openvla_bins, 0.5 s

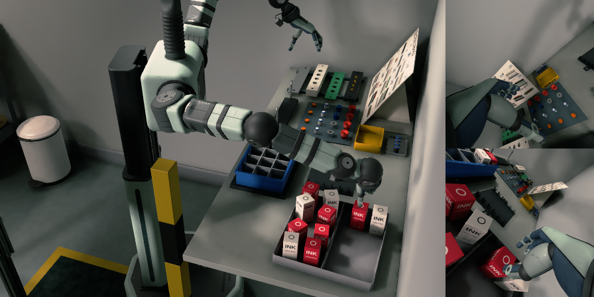R 406 143 1430, 3 81 59, 42 -55 72, 26, tips 13 13 104, 13 66 105, 5 36 62, -8 34 55. L 288 -352 1728, 3 81 58, -99 -3 10, 81, tips 13 10 103, 18 -89 104, 3 -89 105, -11 -90 102. Base. Camera 1076, -3 -81 -58

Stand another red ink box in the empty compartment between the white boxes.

128 128 129 128 128 128 80 128 128 128 128 128 128 128 128 128 128 128 128 128 128 128 128 128 128 255 128 128 128 128 128 128 128 128 128 128 128 128 128 128 128
